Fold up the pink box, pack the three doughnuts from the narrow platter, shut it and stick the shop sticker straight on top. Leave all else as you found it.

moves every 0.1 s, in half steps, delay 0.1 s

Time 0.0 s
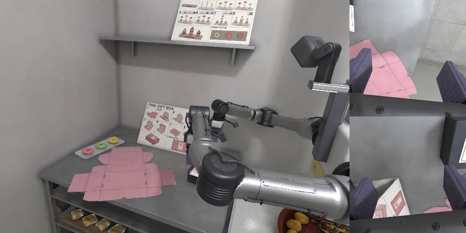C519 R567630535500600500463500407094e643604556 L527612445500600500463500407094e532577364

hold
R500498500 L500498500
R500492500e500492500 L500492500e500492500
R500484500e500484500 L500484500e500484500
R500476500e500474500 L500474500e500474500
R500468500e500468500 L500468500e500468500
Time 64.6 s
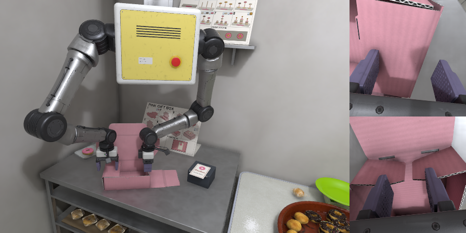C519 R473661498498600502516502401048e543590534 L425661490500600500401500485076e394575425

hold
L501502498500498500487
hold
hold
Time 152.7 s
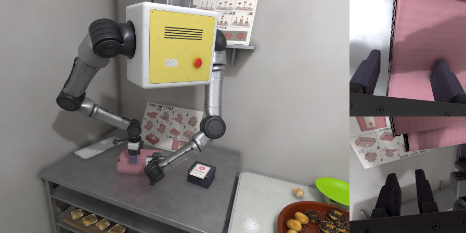C519 R486645503499514599400504498024e548592481 L455657513500600505504495600076e387568491

R532492540461460464500 L502520501
R531490538459456463500 L501504498497500501487
R529490537459456463500 L503472502
R530492535459456463500e590478560 L508446502503502499480
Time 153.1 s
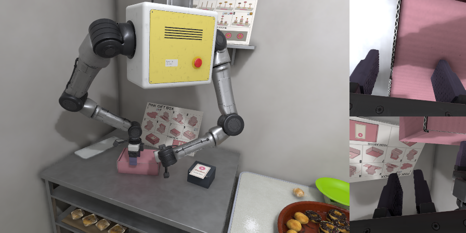C519 R492643511480543588409524467020e570590488 L455660513500600501504500600076e389569493

R523494535461456464500e572480567 L527448474518506494500
R519496535461456464500e556484574 L551468435531510491488
R513500532459458463500e535490577 L573486407541512487500
R506504532459456463500e516496585 L578492402546514486496
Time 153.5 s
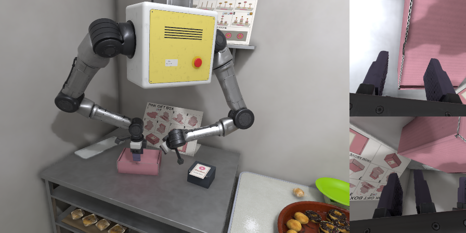C519 R496642518471572563431531434020e586586501 L462651506504599515509485598053e387569489

R497508536459456463500e499502591 L583496410548516487500e534564390
R493510535460456462500e482506595 L590498414548516487496e546566378
R492510533460458462500 L603498427549516485500e564562384
R493512535457458462500 L613500442552516485495e576554399
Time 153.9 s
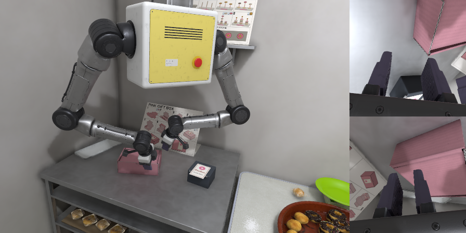C519 R496643525478592532463523410020e586586519 L480650488516588545516452586045e394581468

R493510535457458462500 L620504456551516486500e591548424
R495508535461460464500 L625504464551516486496e600542432
R495504523474474477500 L626504469551516486500e607536448
L626504467549516485496e613528464
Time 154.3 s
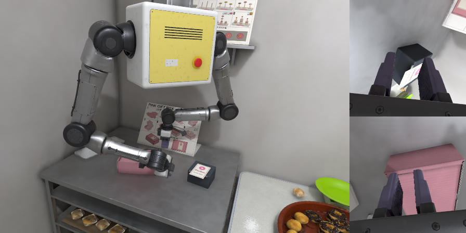C519 R494645532498600502494502400020e577586537 L505651480530565570519424562036e411592452

R501502498498498496500 L629504466549516485500e621522466
L621502471545514488500
L575502480529510492500
L529500494
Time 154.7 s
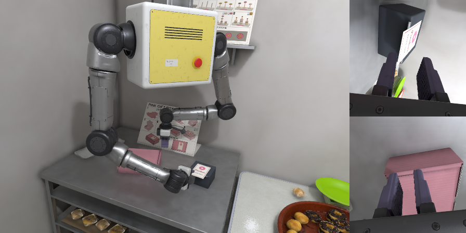C519 R494645532500600500496500400020e575587539 L530651473542536583516407532032e436596444

hold
L497500501
L502502504
L511518523
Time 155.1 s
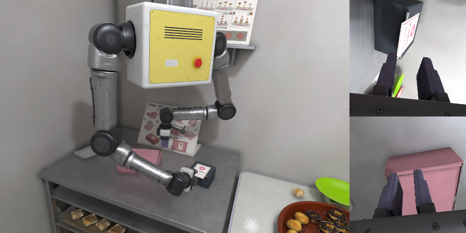C519 R494645532500600500496500400020e575587539 L531651473544534583515406530032e440596445

L523532542
L529532548
L525522539
L518516532
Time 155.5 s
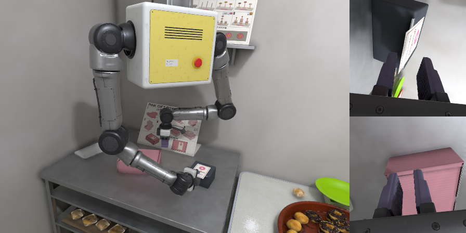C519 R494645532500600500496500400020e575587539 L535657481544534583515406530032e446597448

L513510532
L510506522
hold
hold
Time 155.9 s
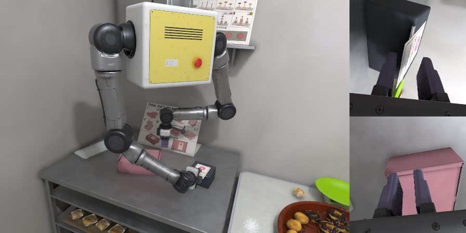C519 R494645532500600500496500400020e575587539 L538658486544534583515406530032e450596452

L499500497500500500488
hold
hold
hold
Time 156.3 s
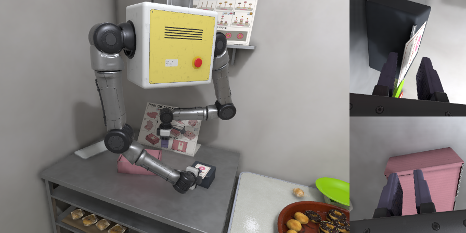C519 R494645532500600500496500400020e575587539 L538658486544534583515406530026e450596451

hold
hold
L500500500500500500480
hold
hold
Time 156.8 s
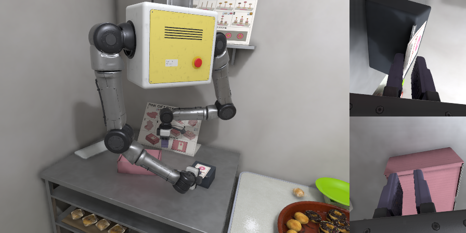C519 R494645532500600500496500400020e575587539 L538658486544534583515406530011e450596451

hold
hold
hold
hold
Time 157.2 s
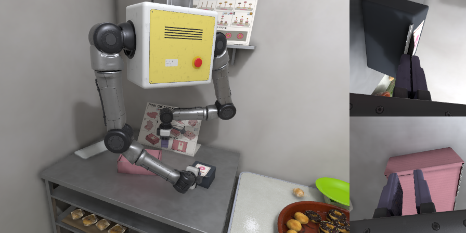C519 R494645532500600500496500400020e575587539 L538658486544533584515406529000e450596452

hold
L490492482
L480474464
L470450446
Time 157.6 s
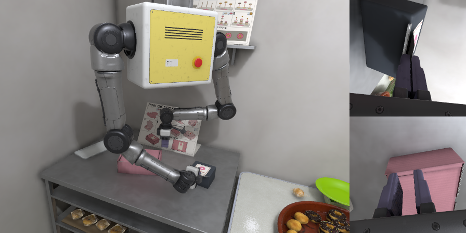C519 R495645533500600500496500400020e575587539 L537656485544533584515406529000e450596451

R498500496 L472434450e439498472
L471424463500498500500e439496477
L462424474500496500500
L440446506500490500500
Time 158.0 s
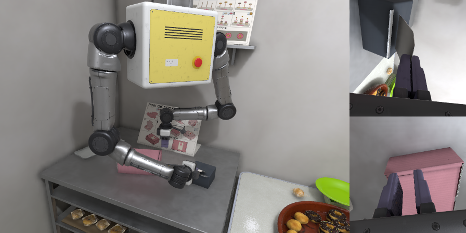C519 R494645532500600500496500400020e575586539 L530641474543535584515406531000e434596444

L421472541502486501500
L412492568503484499500e434490520
L411500570503482499500e439490524
L411502570500482500500e443488521
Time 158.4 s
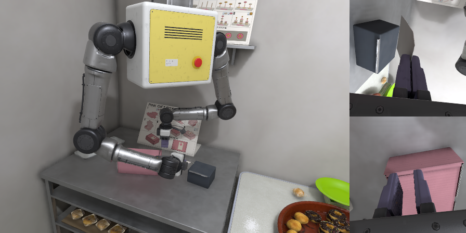C519 R494645532500600500496500400020e575586539 L515638483535534587513406532000e424595445

L413502566500482500500e445486518
L413502569500482500500
L413502569500482500500
L412502568500482500500
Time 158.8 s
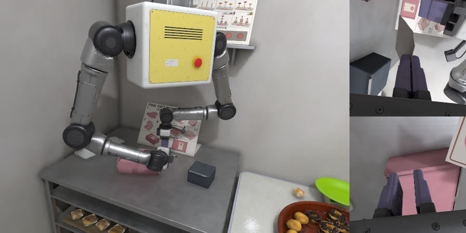C519 R494645532500600500496500400020e575586539 L497638497524535591509406534000e412592448

L413502566502482501500e454482519
L412504568502482501500e456480522
L413502569500482500500e457480521
L413502566500484500500e459480517
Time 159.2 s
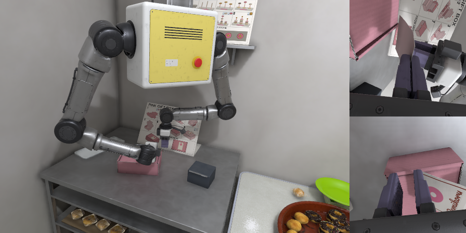C519 R494645532500600500496500400020e575587539 L479639510512534593505406534000e402588452

L419502560500484500500e465482516
L447502540
L481500516
L500500500
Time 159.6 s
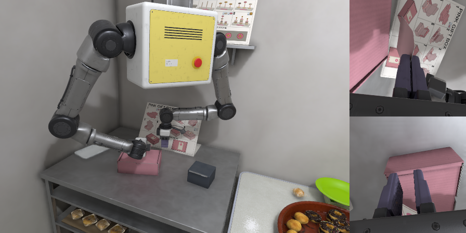C519 R494645532500600500496500400020e575587539 L465639521504534594501406534000e395584455

L501500498500498500500
hold
hold
L500518500
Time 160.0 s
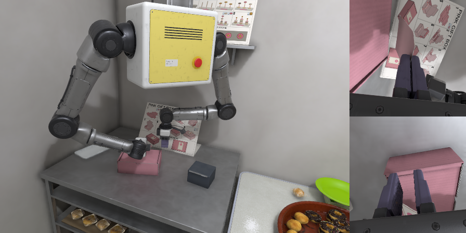C519 R494645532500600500496500400020e575587539 L465639521503534594501406534000e395584455

L500534500
L500542496500502500500
R493502500 L500542493
R446512504 L498542487
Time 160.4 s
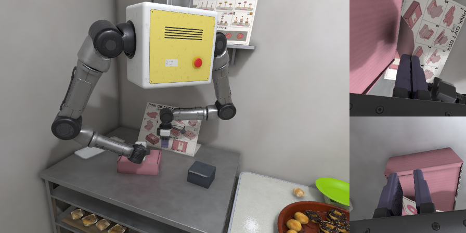C519 R494645532500600500496500400020e575587539 L465645520504534594502406534000e398586455

R397522507 L499540486
R367528510 L496540484
R374532510 L497538486e517508503
R418542508 L501524491e511504505
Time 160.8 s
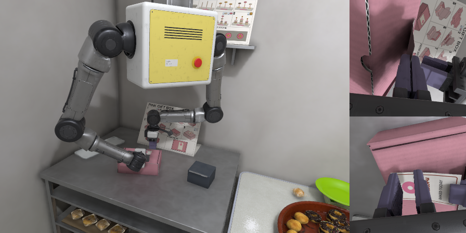C519 R471651534500600500496500400020e552592538 L465655517504534594502406534000e402588454

R461552502
R493550500 L501502498
R500536500
R502518501
